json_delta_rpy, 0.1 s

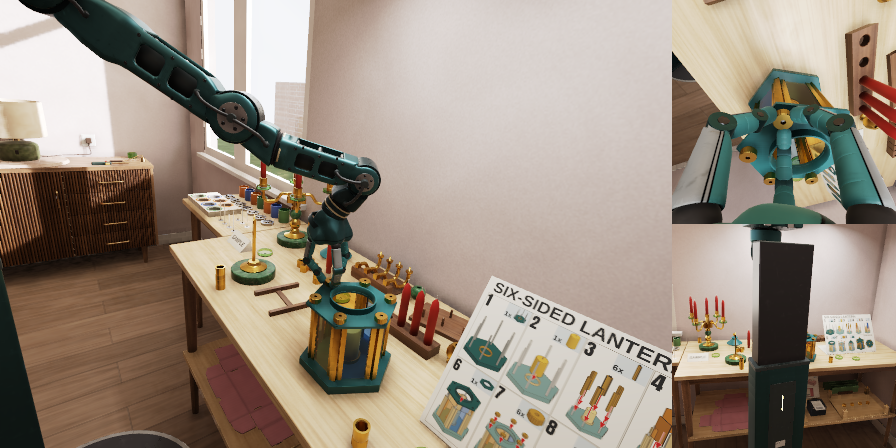R 440 -338 173, 5 -9 -99, 51 -85 11, 19, tips 0 -18 151, 15 8 152, -16 9 151. Base. Camera -92 -797 544, 72 62 -33, 67 -73 9

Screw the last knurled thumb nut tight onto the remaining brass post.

{"arm": {"position": {"x": 0.1, "y": -0.2, "z": -0.6}, "rotation": {"roll": 1.4, "pitch": 0.6, "yaw": -11.9}, "grip": 0.03}}
